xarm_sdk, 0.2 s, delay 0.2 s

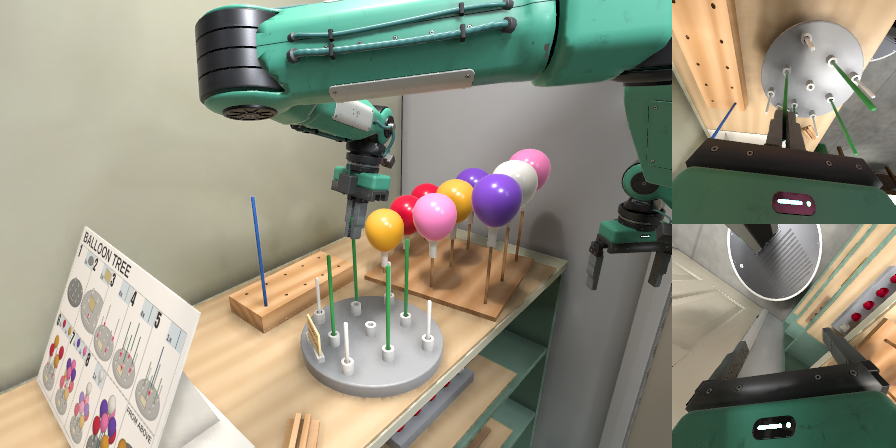R 203 -99 121, 0 0 -100, 50 87 0, 110. L 510 321 227, -5 24 -97, -98 -20 0, 6. Base. Camera -136 722 569, 80 -45 -39, -51 -86 -5
right.set_servo_cartesian([202.7, -99.0, 121.3, -180.0, 0.1, 150.0])
right.set_gripper_position(850)
left.set_servo_cartesian([510.2, 320.7, 227.4, 179.7, 14.4, -78.7])
left.set_gripper_position(45)
base.move(0.0, 0.0, 0.0)

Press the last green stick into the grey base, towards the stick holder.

right.set_servo_cartesian([202.5, -99.0, 121.4, -180.0, 0.1, 150.0])
left.set_servo_cartesian([508.9, 322.1, 223.2, 179.8, 14.9, -78.7])
left.set_gripper_position(0)
